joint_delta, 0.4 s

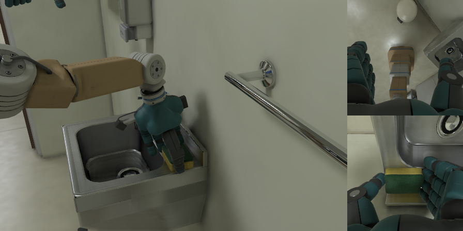R joints 4 54 70 -131 70 121, 431 -679 904, 18 -14 -97, 71 71 3, 81, tips 0 -56 181, 43 50 184, 14 50 184, -14 50 184, -43 50 184. L joints 89 -8 30 16 -111 122, 642 -82 1251, 0 0 -100, 0 -100 0, 156, tips 0 97 180, 43 -93 183, 14 -93 183, -14 -93 183, -43 -93 183. Torso joints 692. Camera -300 -1045 1448, 80 39 -46, 42 -91 -3

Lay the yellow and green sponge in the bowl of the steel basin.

R481517540512512524485t500503500i500498500m500498500r500498500l500498500 L499500502500499500500
